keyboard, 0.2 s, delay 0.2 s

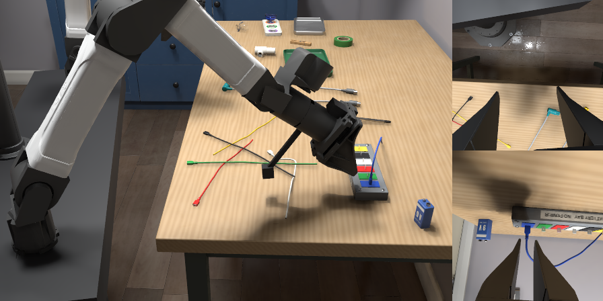R 217 512 787, 83 56 -2, 4 -3 100, 18. L -160 377 1208, -11 99 0, -8 -1 100, 75. Camera 1369, -1 51 86, 100 2 0

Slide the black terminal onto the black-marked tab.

R> a6 f2 i1 j1
